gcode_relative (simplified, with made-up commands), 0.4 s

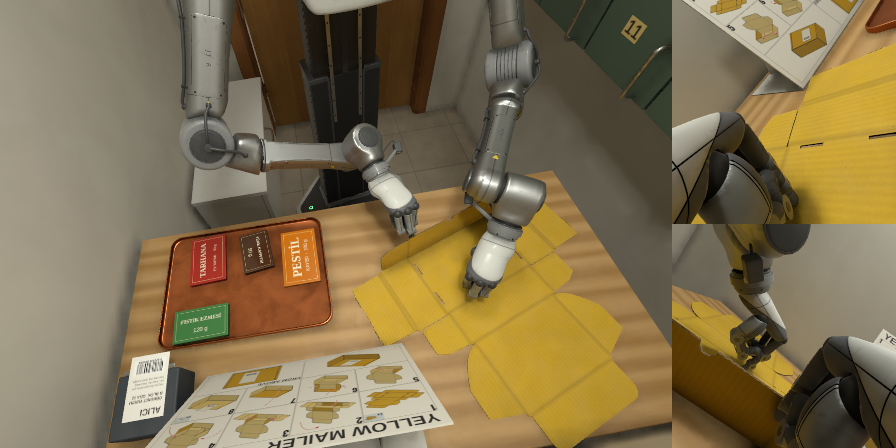R 474 -37 66, 44 7 -90, 88 14 44, 0, tips 22 47 87, 17 62 137, 7 47 80, -11 43 72. L 625 45 17, 7 -7 -100, -70 71 -10, 0, tips 22 -48 87, 19 -50 134, 6 -47 81, -11 -43 71. Base. Camera 807 -281 751, -52 11 -85, 32 94 -7

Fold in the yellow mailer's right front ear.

T1 G91 G1 X0.8 Y-58.2 Z-11.0 A-0.4 B3.2 C0.1 S0.0
T1 M100 (index) 1.8 -12.6 -2.0
T2 M100 (index) 0.0 -1.1 0.0
